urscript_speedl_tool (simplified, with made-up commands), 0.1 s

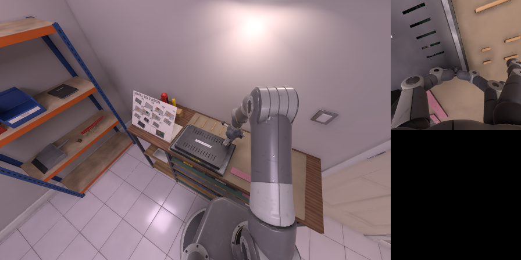R 256 807 519, 2 100 1, 76 -2 65, 4, tips 0 -15 158, 30 115 164, 0 12 160, -30 115 164. Base. Head 28 52. Camera 1743, 0 79 62, 100 0 0

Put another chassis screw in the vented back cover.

speedl(in_tool([0.000, 0.000, 0.000, 0.00, 0.00, 0.00]), a=5)
rq_move(235)
set_thumb([0.000, 0.000, 0.000])
set_index([0.000, 0.039, -0.029])
set_middle([0.000, 0.010, -0.002])
set_ring([0.000, 0.041, -0.031])
set_base([0.000, 0.000, 0.00])
set_head([0.00, 0.00])
